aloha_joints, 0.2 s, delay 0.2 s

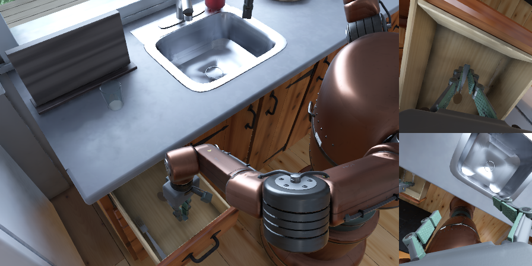R joints 155 71 -117 89 -44 101 -141, 479 -199 1222, 0 0 -100, 0 -100 0, 138. L joints 112 61 -121 109 98 -55 25, 622 270 766, 2 7 -100, 61 79 7, 15. Torso joints 270. Camera 521 662 1693, 7 -61 -79, -99 -11 0
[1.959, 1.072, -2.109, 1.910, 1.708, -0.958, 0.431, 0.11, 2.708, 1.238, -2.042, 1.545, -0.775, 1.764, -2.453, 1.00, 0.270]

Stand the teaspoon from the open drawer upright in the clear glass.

[2.182, 1.115, -2.147, 2.068, 1.662, -1.158, 0.264, 0.00, 2.707, 1.239, -2.042, 1.546, -0.775, 1.762, -2.453, 1.00, 0.270]
